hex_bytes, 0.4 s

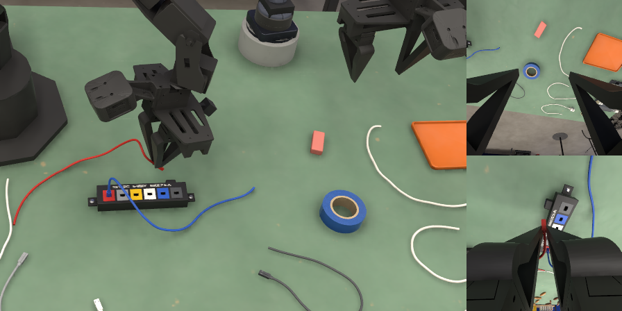R -2 672 603, -14 98 -10, 49 -2 -87, 5. L 270 533 669, 3 100 -3, 93 -2 37, 66. Camera 1528, 11 73 68, 99 -15 0

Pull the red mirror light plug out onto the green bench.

7F677783E811B17920FFF800800800800800800000
